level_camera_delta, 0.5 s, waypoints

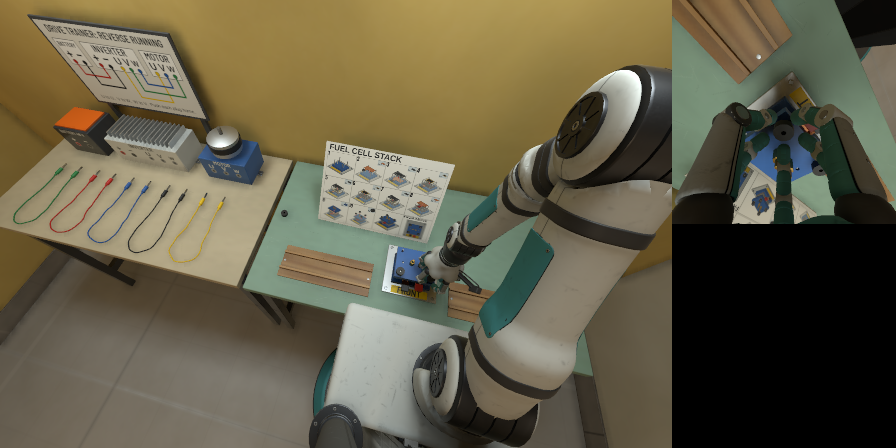R 299 808 294, 0 100 0, -96 0 27, 38, tips 0 -28 147, 26 -8 147, 16 22 146, -16 21 147, -26 -8 146. Base. Camera 909, 0 86 51, 100 0 0

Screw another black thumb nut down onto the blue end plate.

R500502501500379500501t500500499i500500499m500500500r500501500l500500500
